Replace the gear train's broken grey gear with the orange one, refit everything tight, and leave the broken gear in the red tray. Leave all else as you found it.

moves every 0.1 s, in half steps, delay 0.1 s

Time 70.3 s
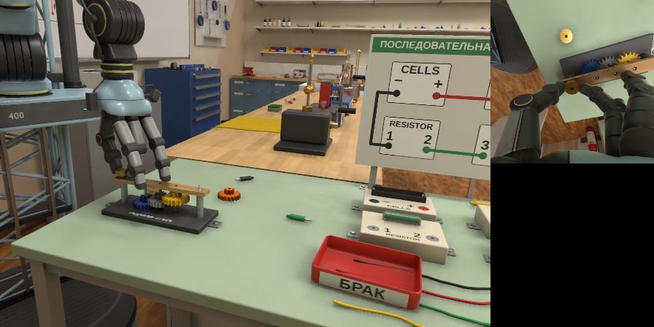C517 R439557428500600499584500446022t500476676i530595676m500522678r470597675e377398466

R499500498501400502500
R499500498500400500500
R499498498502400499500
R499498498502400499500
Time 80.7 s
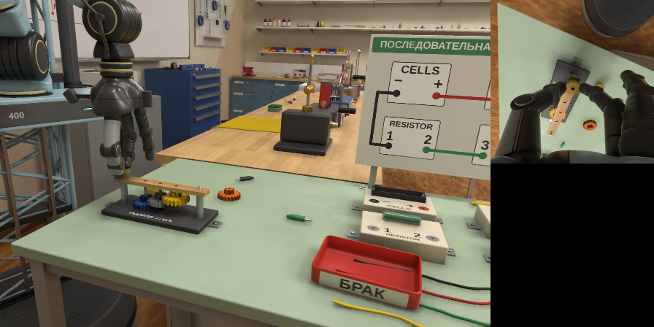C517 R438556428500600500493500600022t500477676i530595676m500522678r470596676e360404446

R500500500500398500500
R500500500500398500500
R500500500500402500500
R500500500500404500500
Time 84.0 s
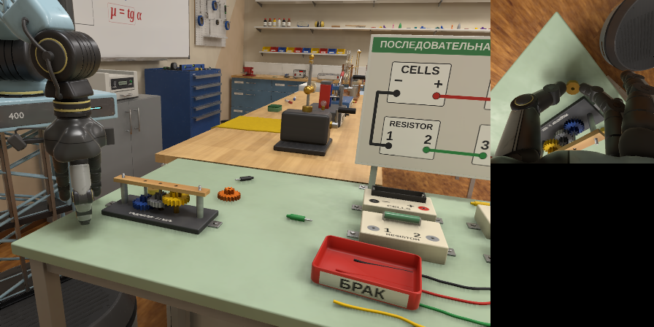C517 R425573408500600501456499590022t500477676i530595676m500522678r470596676e350418426

R501504502
hold
hold
hold
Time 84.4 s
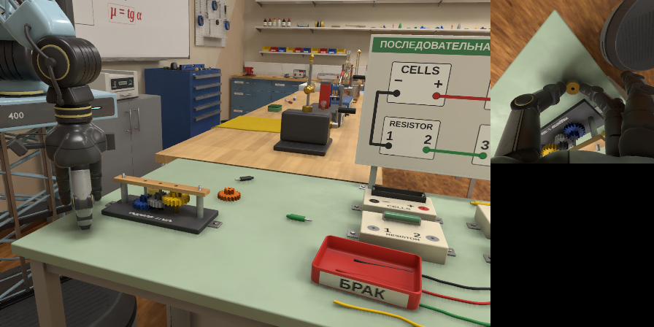C517 R425575408500600500456500590022t500477676i530595676m500522678r470596676e351419426

R500498500t500504499m500492498
R500496500t500499500m500499500e493502498
Rm500501500
R500496500
R500488500t500499500m500501500
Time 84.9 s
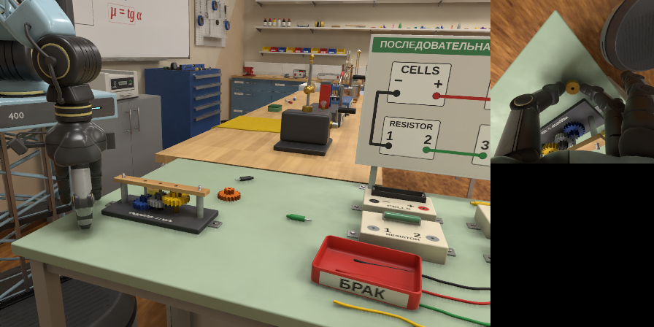C517 R425574408500600500456500590025t500476676i530595676m500524679r470596676e350419426

R500476500500502500500
R501458502500508500500t500495499i500502499m500504499r500502499
R507444502500518500500t500495500i500515492r500515492
R524434509500530500500i500522487r500520488
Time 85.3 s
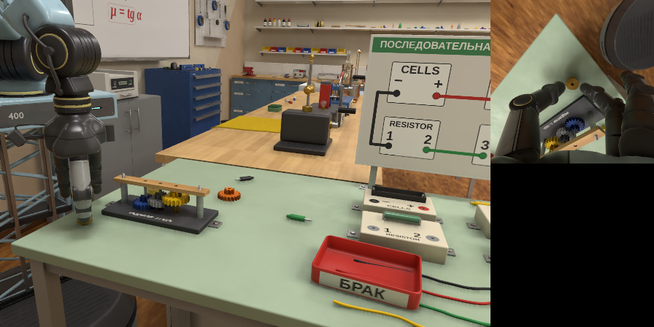C517 R425569408500600500458500591028t500474676i530595676m500525679r470596676e348416428

R542434516500540500500i500521486m500501500r500520487
R564442525500546500500i500514490r500512491
R578454531500550500500t500499500i500509493r500509492
R591470534501550502500i500505496
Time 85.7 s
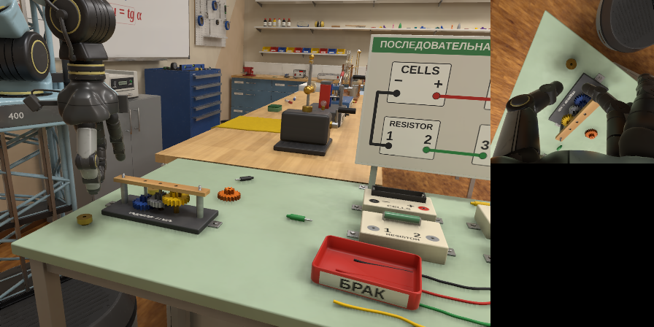C517 R434556412500600500485500599034t500471676i530619662m500528678r470619662e352409438

R591482534500550500500i500502498r500505496
R581490532500544500500i500501499r500508493
R568494527500536500500i500501499r500505496
R549498518500524500500i500503497r500503497
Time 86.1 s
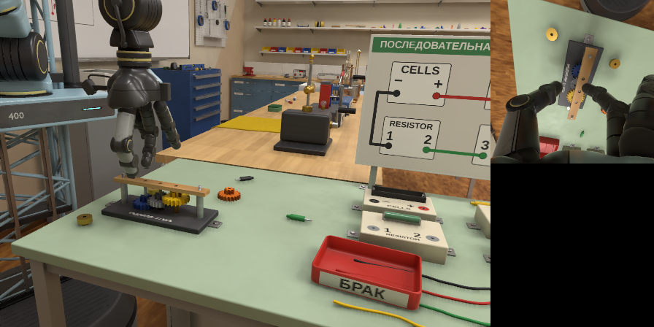C517 R452551419500600500521500598035t500470676i530622659m500528678r470621660e366408442

R531498512500512500500r500501499
R512498506499506498500
hold
hold
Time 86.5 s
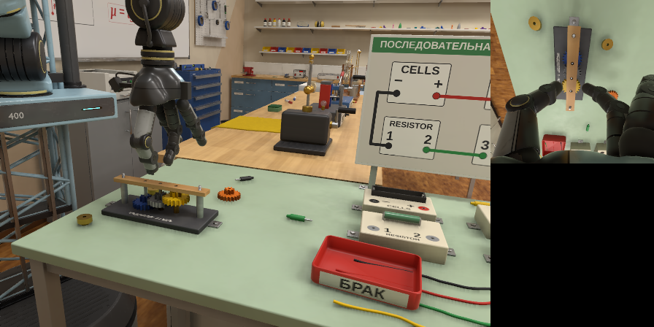C517 R460550422500600500533500594035t500470676i530622659m500528678r470625657e372409443

hold
hold
R500500500
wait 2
R500506500t500503500i500502498m500496500
R498512501t500507500m500493500
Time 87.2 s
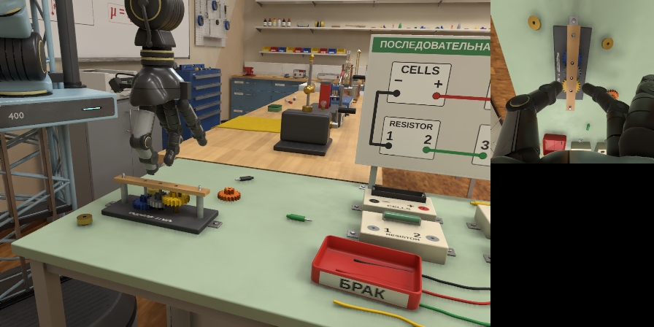C517 R460551421500600500533500594035t500470676i530622659m500528678r470625657e372409444

R498522501t500505500m500495500
R500528503500498500500t500505500i500503497m500495500
R500528503t500505500m500495500
R500522503t500501500m500498500e504512485
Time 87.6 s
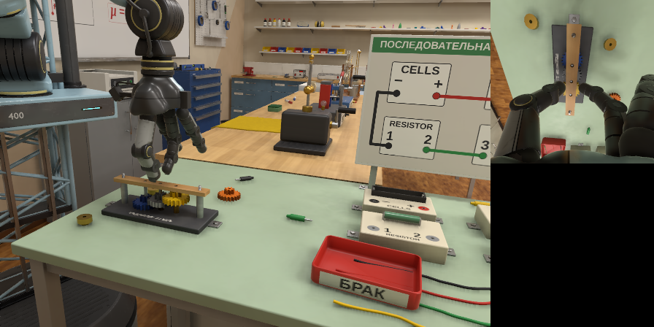C517 R460556422500600500533500594022t500476676i530621660m500522678r470625657e374411442

R498512501t500504499i500502498m500493498r500498502e502508489
R499506498t500502500i500504496m500498500r500499500
Rt500503499i500504497m500496498
Rt500500501i500505496m500501501r500501499
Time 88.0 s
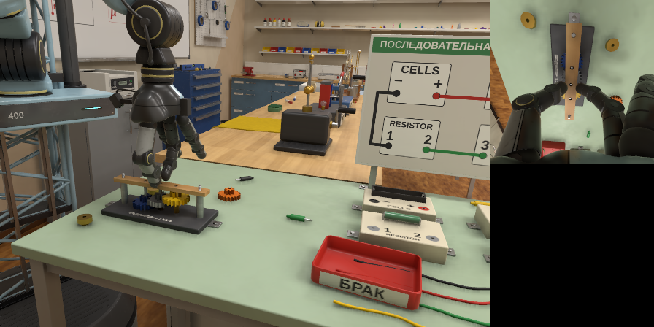C517 R460558422500600500533500594014t500479675i530620661m500517678r470622659e375412440

R500500500t500500501r500503497
Rr500503497
Rt500502500m500499500r500504496
Rt500505500m500495500
Rt500506500m500495500
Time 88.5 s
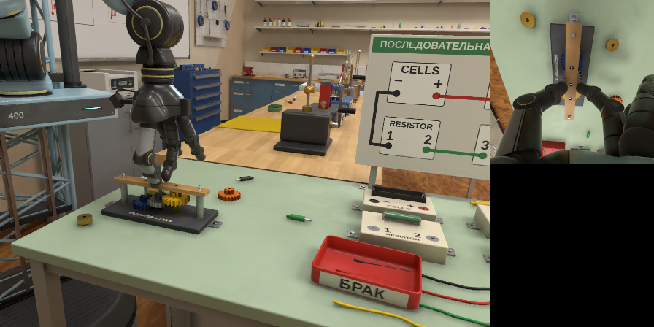C517 R460558422500600500533500594013t500480676i530623658m500517678r470620661e375412440

Rt500506500m500495500
Rt500506500m500495500
Rt500506500m500495500
Rt500502499m500498499
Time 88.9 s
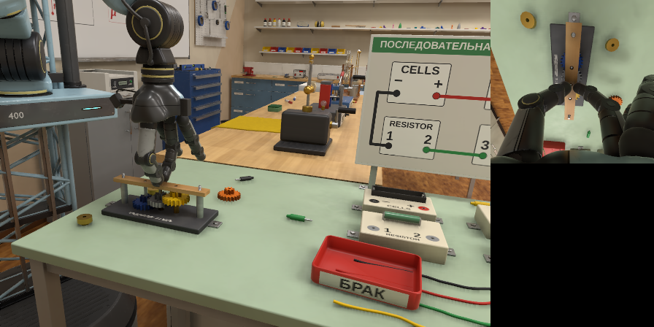C517 R460558422500600500533500594001t500487676i530623659m500511679r470620661e375412440

R500498500t500504498i500500499m500494497r500503497
R500494500t500506497i500495504m500490495r500498501
R500486500i500492507r500494505
R500480500i500493506r500494505
R500476500i500494504r500495503
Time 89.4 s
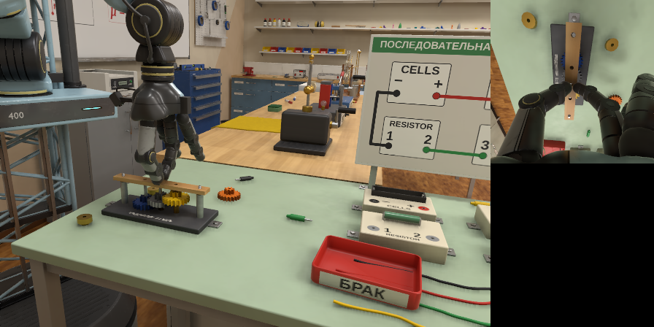C517 R460557422500600500533500595001t500487676i530616665m500511678r470615665e374412441

R500476500r500496503
R500482500i500498501r500496502
R500490500i500501499r500495503
hold
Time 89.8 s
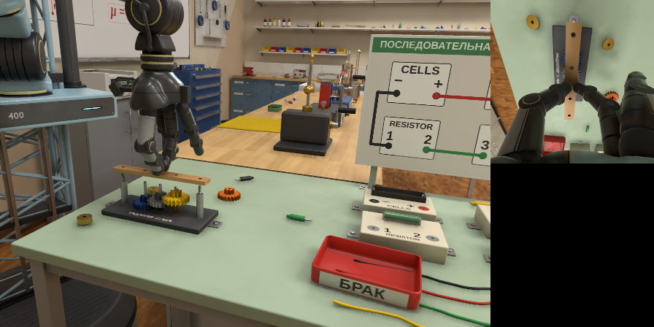C517 R460552422500600500533500595001t500487676i530605672m500511678r470609669e372410442

Rr500495503
hold
hold
R506490498500496500500r500497501
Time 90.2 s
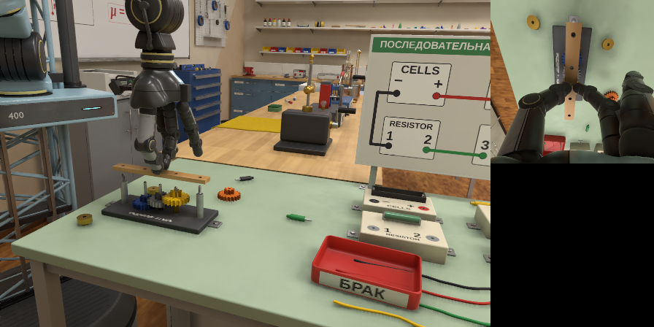C517 R460552422500600500533500595001t500487676i530603674m500511678r470603673e372410442

R515480494500492500500
R536482488500482500500r500498501
R561488482501474502500r500496502
R582498473501466502500
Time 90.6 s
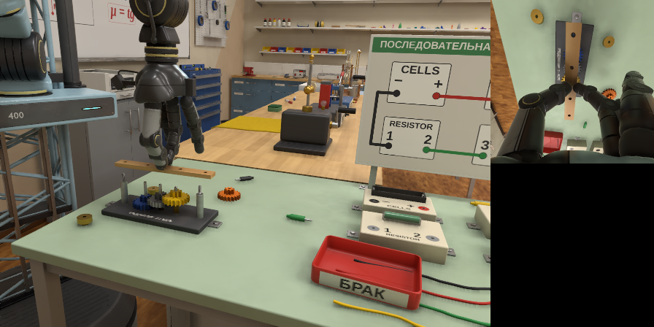C517 R463549421500600500526500597001t500487676i530603674m500511678r470600674e373411441

R594504469500458500500
R600508470499456498500
R602512469499458498500
R602520469499470498500
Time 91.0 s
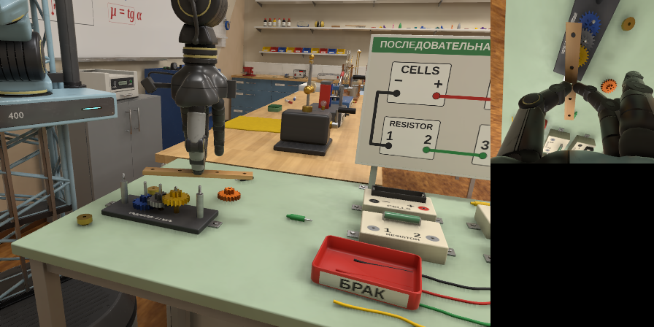C517 R482549414499600501497499600001t500487676i530603674m500511678r470597676e384423432

R599530468499482498500
R591544472499492498500
R584556475e569582486
R563566480
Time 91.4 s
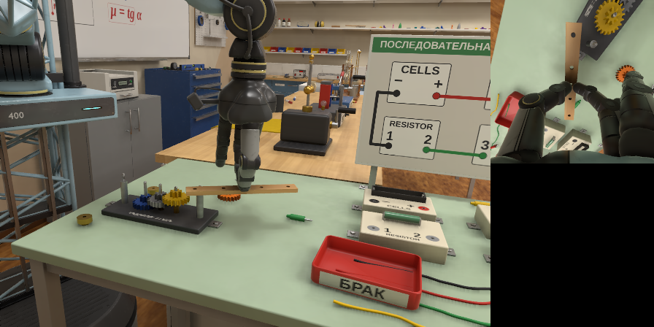C517 R503555408499600501481499598001t500487676i530603674m500511678r470597676e400440427

R542572486
R521562494
R506546498
R500526500
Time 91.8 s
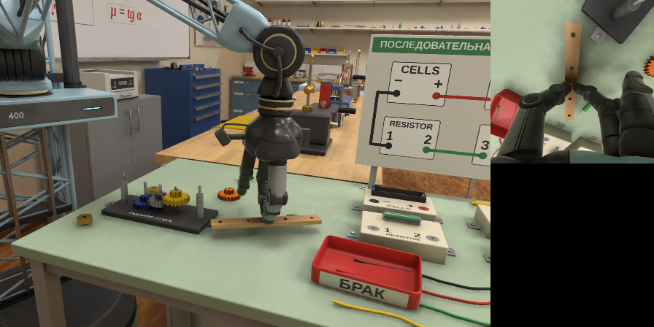C517 R513569405499600501481499598001t500487676i530603674m500511678r470597676e410454425

R498514501
hold
R500502500
hold
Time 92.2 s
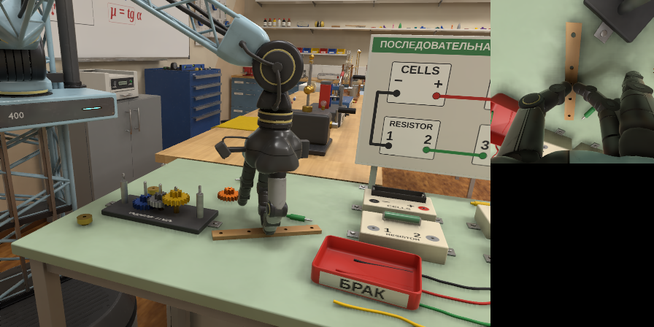C517 R513573405500600500481500598001t500487676i530603674m500511678r470597676e410455425

hold
Rt500504498i500507496m500493497r500501499
R500498500t500494499i500509494m500503498r500513493
R500496500t500484500i500516489m500515500r500521487
R500494500t500481500m500519500r500521486
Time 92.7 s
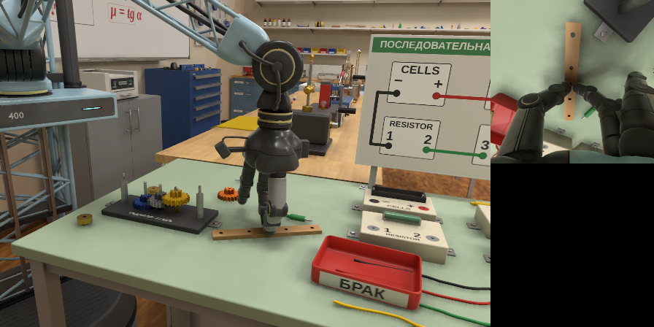C517 R513573405500600500481500598004t500485676i530607671m500512677r470604672e410455425

R500486500m500516501r500515489
R497476500500502500500m500508500r500510492
R488456504500508500500i500505496
R476440508500516500500i500505496
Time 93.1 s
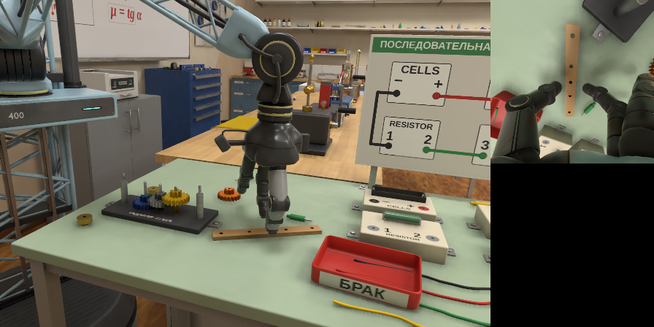C517 R513569405500600500483500598038t500468676i530617664m500530678r470624658e410454425

R449434516500524500500i500505496
R424440522500528500500i500505495e436420511
R405454526501530502500
R397468530501530502500i500504496
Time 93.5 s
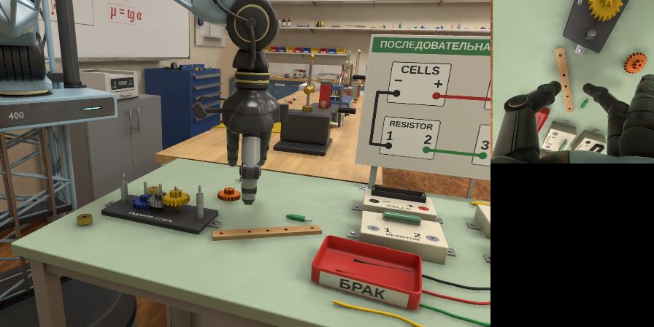C517 R500556408500600499500501600040t500467676i530621660m500531678r470624657e400439428

R394480532501530502500
R395486534501530502500
R404494529501528502500
R418500524504524502500
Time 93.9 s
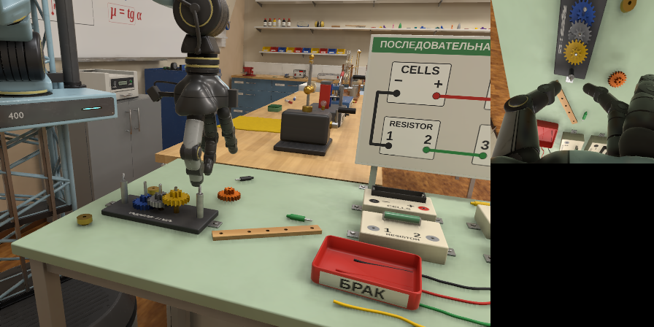C517 R479552415501600499523501597040t500467676i530621660m500531678r470624657e385422434

R442506516504516502500i500505496
R467510510501508502500
R486510505i500503497
hold
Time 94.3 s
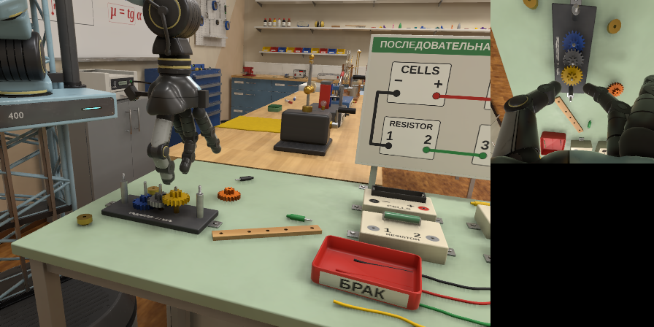C517 R468554418500600500533500595040t500467676i530625657m500531678r470624657e378415439

hold
hold
hold
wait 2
R500504500
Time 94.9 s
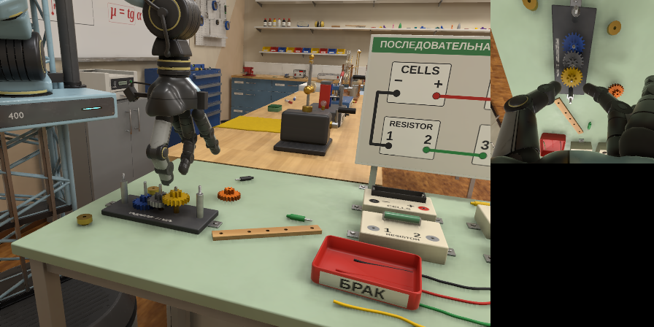C517 R468554419500600500532500595040t500467676i530625657m500531678r470624657e378415438

R501510502500502500500
R501518502
R501524502
R500528500
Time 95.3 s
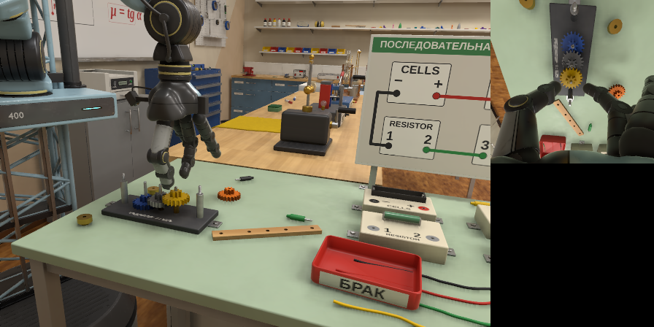C517 R468557419500600500533500594040t500467676i530625657m500531678r470624657e379416438

R500528500
R500524500
R500518500
R500510500
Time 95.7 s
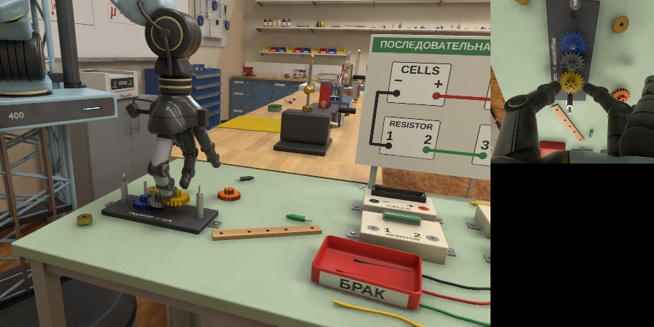C517 R468563419500600500533500594040t500467676i530625657m500531678r470624657e381419436

R500504500
hold
R500500500
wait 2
Rt500504500m500497500
Rt500505500m500495500
Rt500505500
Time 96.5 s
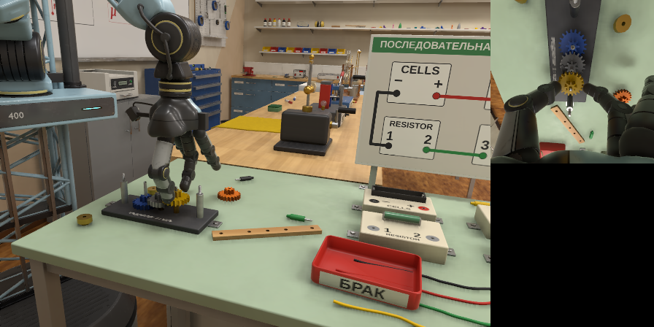C517 R468564419500600500533500594039t500468676i530625657m500530678r470624657e382419436

Rt500505500m500495500
Rt500505500m500495500
Rt500505500m500495500
Rt500502499i500499501m500496499
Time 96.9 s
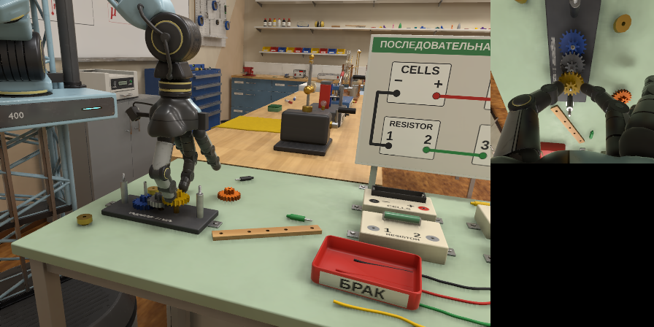C517 R468563419500600500533500594029t500474676i530625657m500526679r470624657e382419436

Rt500505498i500494505m500492497r500497503
R500498500t500506498i500493506m500490497r500492507
R500496500t500506498i500492506r500490508
R500490500i500492506r500491507
R500482500i500492506r500492506
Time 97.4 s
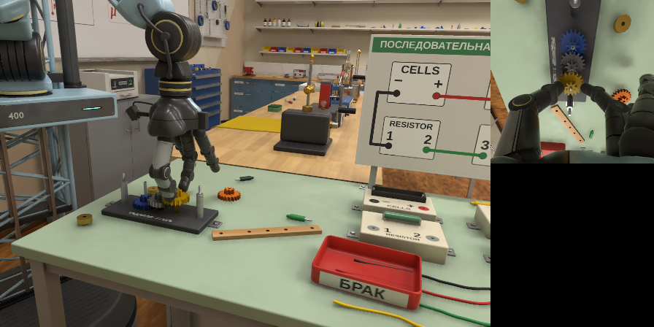C517 R468563419500600500533500594029t500474676i530618662m500526679r470617663e382419436

R500476500i500492505r500492505
R500472500i500492505r500494504
R500472500i500492505r500496503
R500474500i500492505r500495503
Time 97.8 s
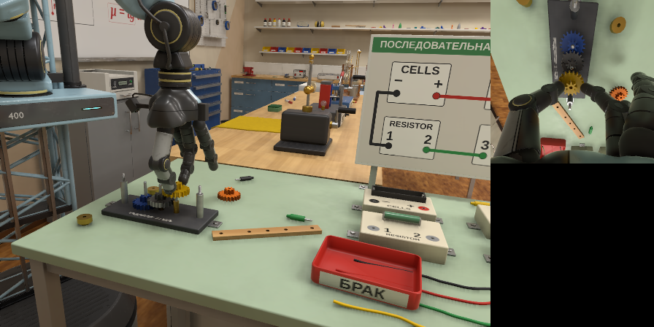C517 R468559419500600500533500594029t500474676i530608669m500526679r470607670e380417437

R500480500i500492504r500497501
R500488500i500493503r500500499
R498494501i500495502r500498501
Ri500496502r500494503
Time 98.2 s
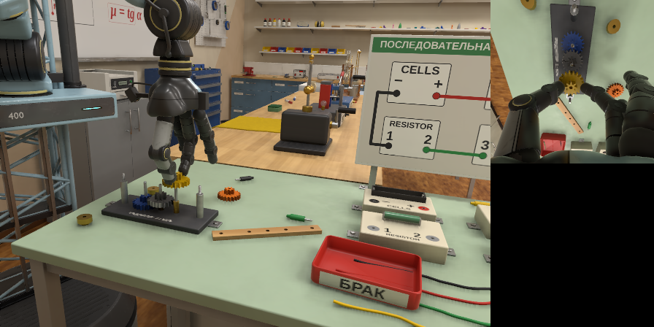C517 R468554419500600500533500594029t500474676i530598675m500526679r470604672e379415439

R499498498
hold
R500500500r500496501
R500494500500504500500
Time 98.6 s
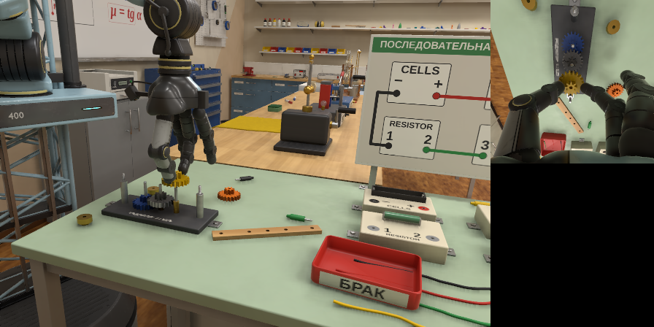C517 R468554419500600500533500594029t500474676i530594676m500526679r470598675e378415439

R499484498500512500500
R494472492500526500500
R487464482500540500500
R475470464500554500500
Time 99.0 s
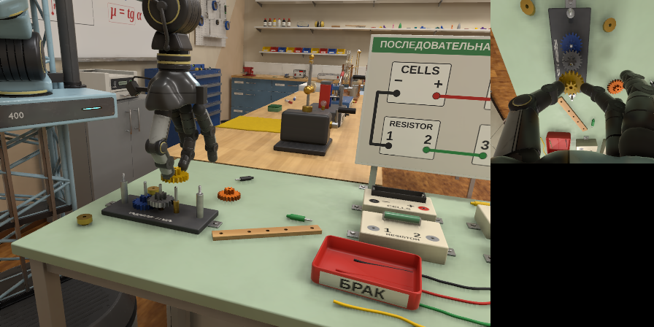C517 R467551418500600500542500591029t500474676i530594677m500526679r470595676e378413441

R462484446500568500500
R454506432500580500500
R450524427500588500500
R454544435498590501500
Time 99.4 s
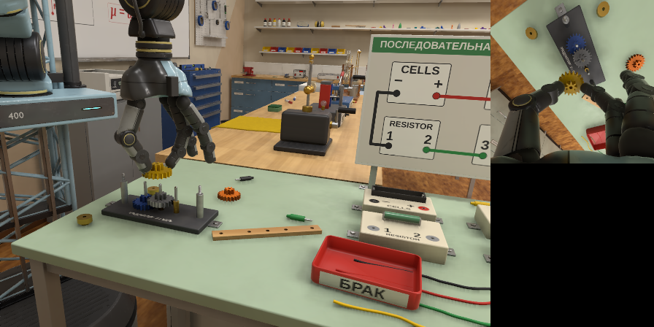C517 R460547408500600500580500560029t500474676i530594677m500526679r470595676e375409444

R462566446498592501500
R472578463498588501500
R483582478498580501500
R491570492498560501500
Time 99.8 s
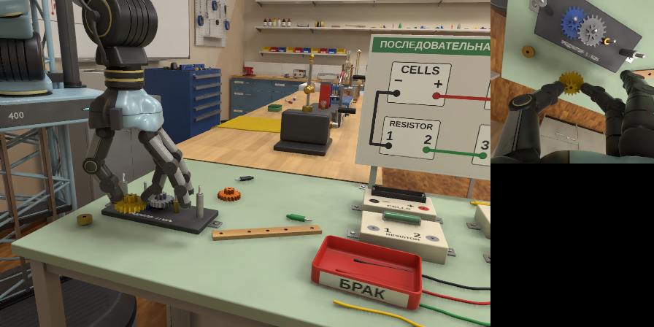C517 R452560396500600500600500497029t500474676i530594677m500526679r470595676e380413442

R497552500500532500500
R498532501500512500500
R498518501
R501510502
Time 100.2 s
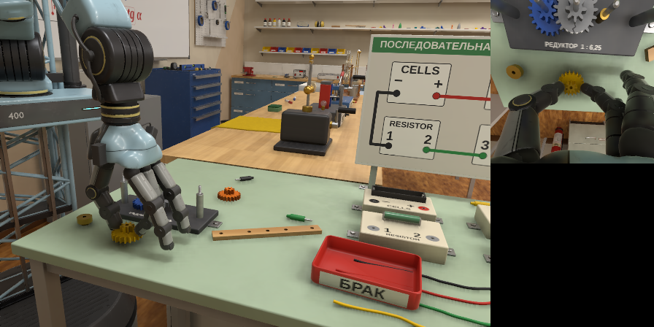C517 R450572394500600501594500467029t500474676i530594677m500526679r470595676e387418440

hold
hold
R500500500i500501500m500491497e495500496
Rt500503499i500508496m500494498r500507497e495500496
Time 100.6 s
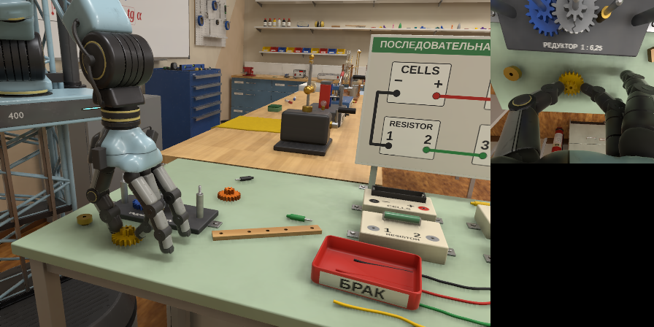C517 R451573394500600500594500467029t500473676i530594677m500526679r470595676e387419439

R500498500t500498500i500519490m500500499r500516491
R501496502t500494500i500522486m500504500r500522487
R501488502t500494500i500520486m500506500r500517489
R500478500500504500500i500511491m500505500r500512491
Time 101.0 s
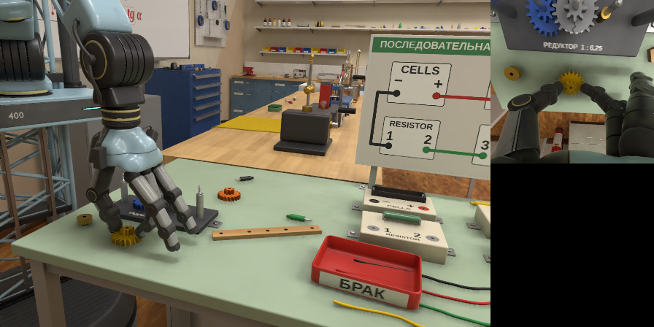C517 R451572394500600500595500467031t500472676i530613667m500526678r470610668e386418439

R501464502500520500500i500509492m500502500r500509493
R502452506500542500500
R507444522498568501500i500503497
R512442536498584501500i500504496
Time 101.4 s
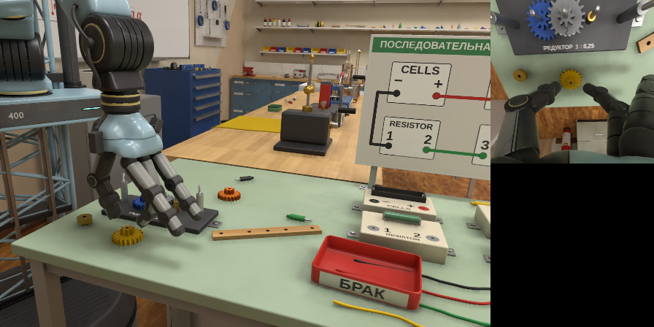C517 R451565395500600500588500453040t500467676i530622660m500531678r470625657e386414444

R517454550498588501500
R516468555501586502500
R517480560501584502500i500503497
R520484563498584501500
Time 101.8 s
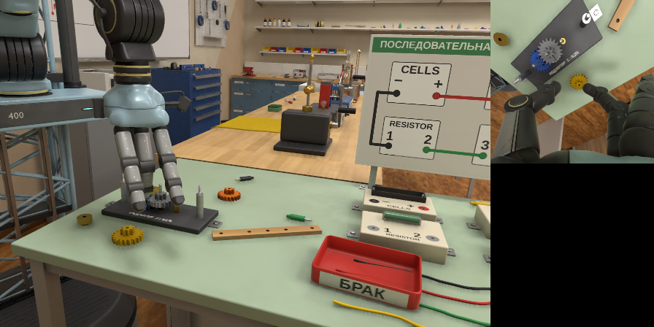C517 R454556405500600500543500410040t500467676i530622660m500531678r470625657e390407458

R518492561498580501500
R518496554500570500500e517490542
R512504543501556502500i500503497e514496529
R509508528500538500500
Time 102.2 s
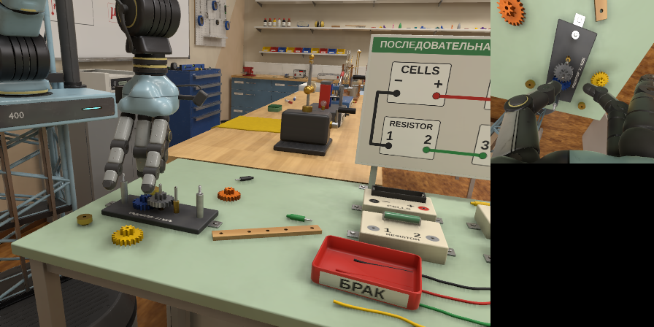C517 R458553417500600500486500401040t500467676i530621661m500531678r470625657e394404470

R506510515500522500500
R501506504i500503497
hold
Ri500503497
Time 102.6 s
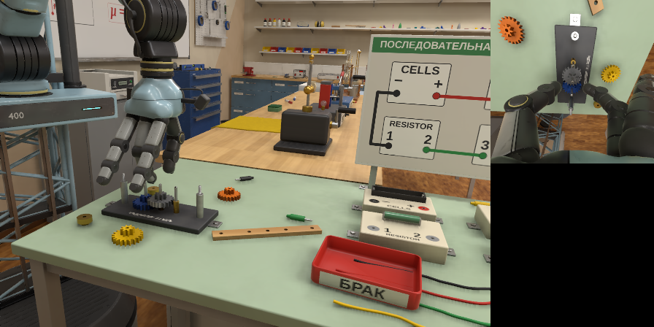C517 R459555421500600500466500406040t500467676i530619662m500531678r470625657e397404473

R500500500500500500500i500506494
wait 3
R500504500
R500512500
R500522500
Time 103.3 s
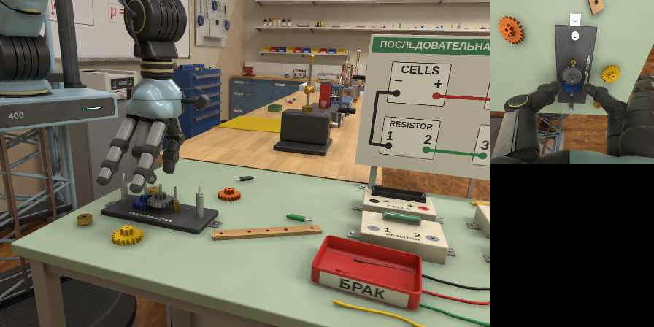C517 R459555421500600500467500406040t500467676i530619662m500531678r470625657e397404473

R500528500
R500534500
R500536500
R498530501
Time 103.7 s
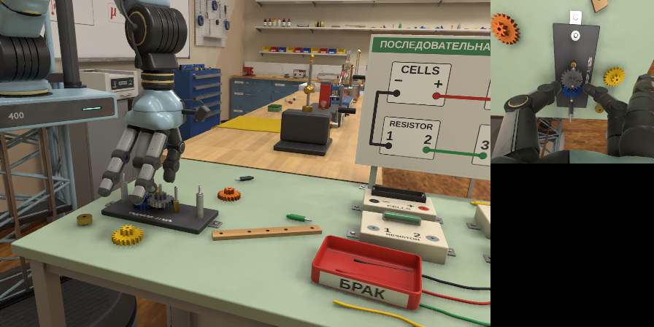C517 R460561421500600500467500406040t500467676i530619662m500531678r470625657e400407471

R500520500
R500510500
R500506500
hold
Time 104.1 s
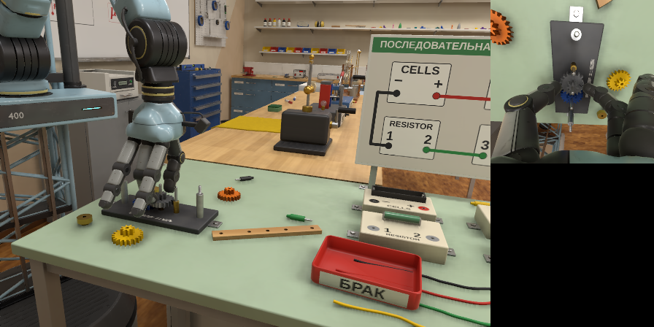C517 R460566421500600500467500406040t500467676i530619662m500531678r470625657e402409469

hold
hold
Rt500504500m500496500
Rt500506500m500495500
Rm500495500
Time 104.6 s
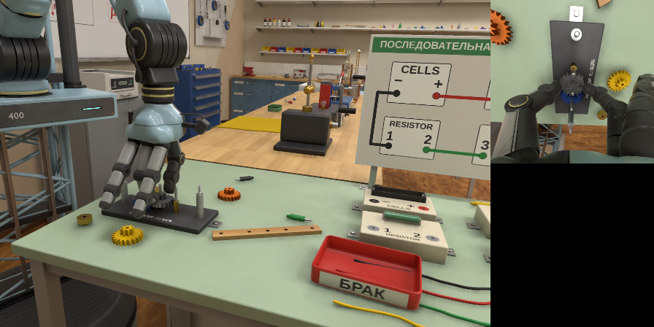C517 R459566421500600500467500406036t500469676i530619662m500529678r470625657e402409469

Rt500506500m500495500
Rt500506500m500495500
Rt500506500m500494500
Rt500506500m500499500
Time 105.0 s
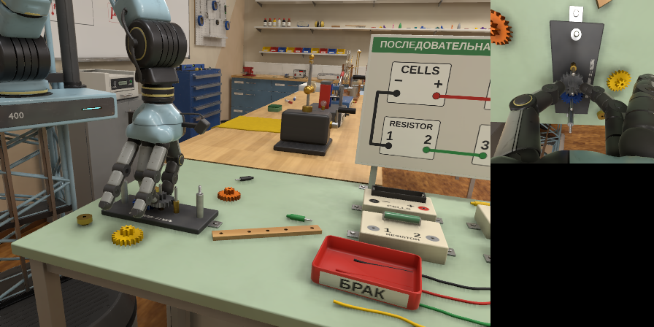C517 R459566421500600500467500406025t500476676i530619662m500524679r470625657e402409469

Rt500501500m500497499
Rt500504498i500505496m500492497r500498501
Rt500506497i500500499m500488496r500494505
R500498500i500495504r500493506
R500494500i500492506r500492506
